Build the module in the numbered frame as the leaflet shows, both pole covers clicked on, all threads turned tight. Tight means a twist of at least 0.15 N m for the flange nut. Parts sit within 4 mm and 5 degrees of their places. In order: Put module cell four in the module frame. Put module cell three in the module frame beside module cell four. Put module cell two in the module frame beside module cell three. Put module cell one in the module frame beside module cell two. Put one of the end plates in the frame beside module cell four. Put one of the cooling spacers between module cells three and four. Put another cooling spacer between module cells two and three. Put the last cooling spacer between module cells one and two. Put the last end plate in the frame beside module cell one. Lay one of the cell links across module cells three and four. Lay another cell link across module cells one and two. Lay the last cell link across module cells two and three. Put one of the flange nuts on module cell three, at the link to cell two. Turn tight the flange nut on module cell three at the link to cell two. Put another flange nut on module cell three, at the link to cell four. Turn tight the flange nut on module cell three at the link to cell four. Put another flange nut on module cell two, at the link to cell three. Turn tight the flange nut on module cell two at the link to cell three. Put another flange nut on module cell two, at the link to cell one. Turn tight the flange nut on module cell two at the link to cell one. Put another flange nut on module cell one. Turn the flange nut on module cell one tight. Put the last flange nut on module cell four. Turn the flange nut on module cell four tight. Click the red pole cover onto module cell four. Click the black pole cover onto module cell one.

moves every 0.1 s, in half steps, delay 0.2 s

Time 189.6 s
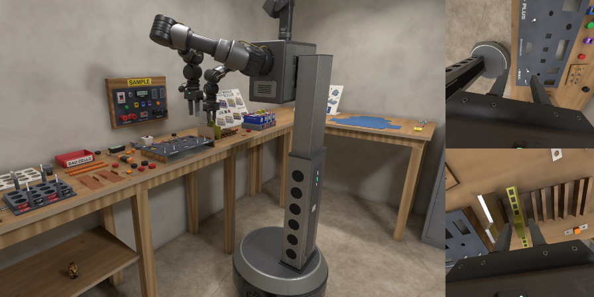C518 R481597678500600500568500574035e531500701 L461569599500600500436500577046e438472550

hold
hold
hold
hold
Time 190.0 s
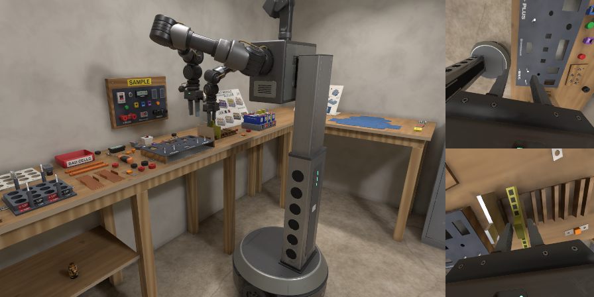C518 R481597678500600500568500574016e531500700 L461569599500600500436500577046e438472550

hold
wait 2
R500472500e502474501
R502444501
R505412504
